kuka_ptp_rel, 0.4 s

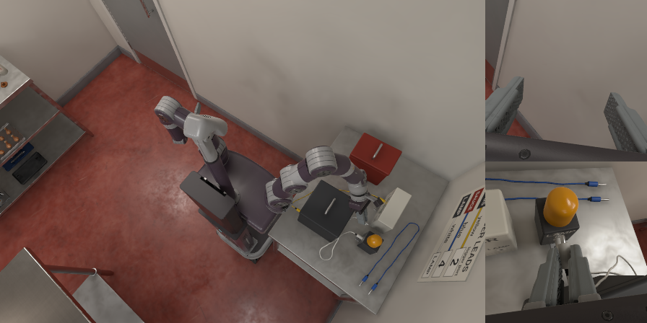R joints 47 19 -1 131 -68 42 -81, 192 -532 179, -34 -55 -77, -93 9 34, 12. L joints 102 2 49 128 -71 -75 -162, 203 489 179, 83 50 -25, 56 -78 28, 94. Torso joints 691. Base. Camera -250 -379 1451, 26 31 -91, 60 -79 -10

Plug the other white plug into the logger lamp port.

R: PTP_REL {A1 -11.93, A2 11.95, A3 0.35, A4 -11.71, A5 4.62, A6 11.20, A7 -3.21}
R: GRIP(0.3)
L: PTP_REL {A1 0.03, A2 -0.07, A3 0.01, A4 0.03, A5 -0.04, A6 0.00, A7 0.03}
